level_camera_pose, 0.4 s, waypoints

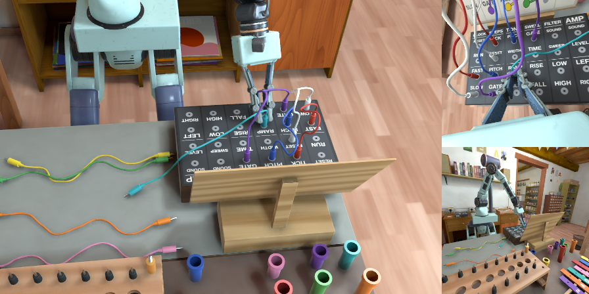R 139 841 827, 17 83 -53, -96 0 -29, 11. Base. Camera 933, 4 76 65, 100 -5 0
R535710457517583447404500471011 B500500500

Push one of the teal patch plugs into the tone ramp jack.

R535711457515584449404500470026
